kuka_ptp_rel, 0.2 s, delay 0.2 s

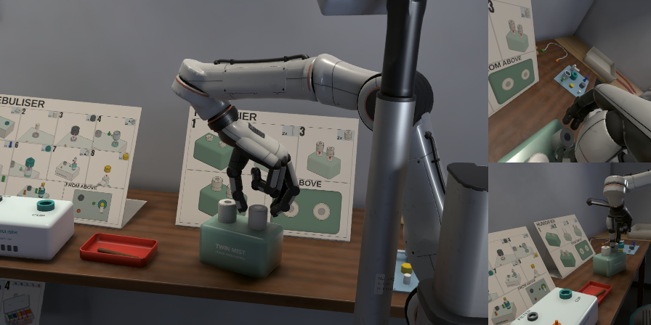R joints -54 16 84 -78 144 88, 395 310 146, 1 0 -100, -5 -100 0, 46, tips 21 32 176, 34 99 178, 9 99 177, -14 57 87, -31 57 78. Torso joints 281. Camera -992 379 688, 95 -2 -31, -1 -100 5

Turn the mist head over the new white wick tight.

PTP_REL {A1 -2.14, A2 -6.75, A3 7.96, A4 3.08, A5 -15.32, A6 -5.68}
GRIP(44.9)
SET_ring({ring_x 0.1, ring_y -0.2, ring_z 1.7})
